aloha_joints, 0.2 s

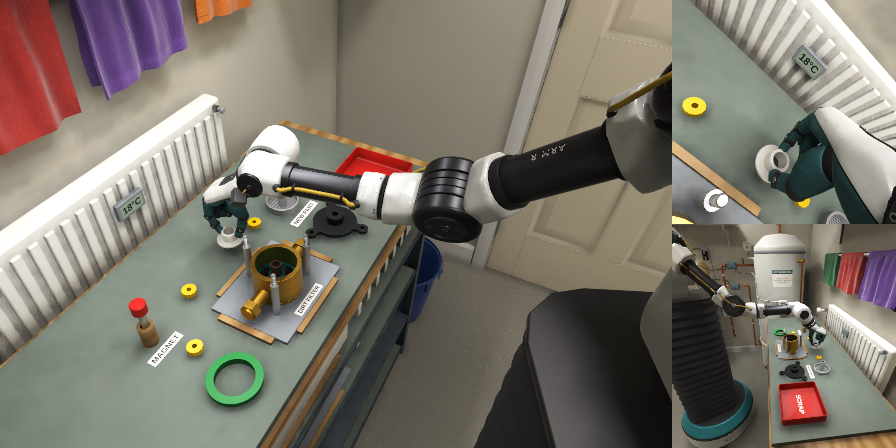R joints 33 25 53 21 -52 1, 579 -481 72, 0 1 -100, 97 -26 -1, 13, tips 15 27 124, 16 66 125, 6 45 62, -10 43 56, -22 42 51. Torso joints 447. Base. Camera 336 234 756, 3 -74 -67, -100 -6 2
[0.576, 0.434, 0.931, 0.358, -0.912, 0.010, 0.14, 0.015, 0.027, 0.124, 0.016, 0.066, 0.125, 0.006, 0.045, 0.062, -0.010, 0.043, 0.056, -0.022, 0.042, 0.051, 0.447, 0.000, 0.000, 0.000]

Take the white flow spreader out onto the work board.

[0.596, 0.413, 0.832, 0.352, -0.830, -0.021, 0.00, 0.017, 0.041, 0.121, 0.017, 0.053, 0.121, 0.006, 0.045, 0.062, -0.010, 0.043, 0.056, -0.021, 0.041, 0.052, 0.447, 0.000, 0.000, 0.000]
